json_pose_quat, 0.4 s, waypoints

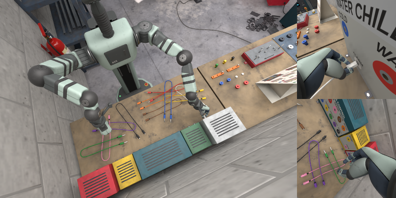R 490 -223 321, -40 -21 -89, 90 8 -42, 12, tips 13 22 105, 13 56 105, 5 37 62, -8 34 56. L 652 389 66, 55 -16 -82, 1 -98 20, 2, tips 11 -30 103, 13 -52 105, 6 -37 52, -8 -36 47. Base. Camera 732 -6 1092, -35 8 -93, 41 91 -8
{"right": {"position": [0.490, -0.223, 0.321], "rotation": [0.082, -0.644, -0.729, 0.216], "gripper": 0.012, "thumb": [0.013, 0.022, 0.105], "index": [0.013, 0.056, 0.105], "middle": [0.005, 0.037, 0.062], "ring": [-0.008, 0.034, 0.056]}, "left": {"position": [0.652, 0.389, 0.066], "rotation": [0.096, 0.953, 0.035, 0.284], "gripper": 0.002, "thumb": [0.011, -0.030, 0.103], "index": [0.013, -0.052, 0.105], "middle": [0.006, -0.037, 0.052], "ring": [-0.008, -0.036, 0.047]}, "base": [0.000, 0.000, 0.000]}

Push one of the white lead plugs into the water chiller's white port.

{"right": {"position": [0.493, -0.223, 0.320], "rotation": [0.083, -0.644, -0.729, 0.216], "index": [0.013, 0.056, 0.106], "ring": [-0.008, 0.033, 0.056]}, "left": {"position": [0.665, 0.385, 0.069], "rotation": [0.097, 0.951, 0.037, 0.291], "gripper": 0.000, "thumb": [0.017, -0.062, 0.085], "index": [0.020, -0.019, 0.087], "middle": [0.005, -0.038, 0.052]}, "base": [0.000, 0.000, -0.001]}
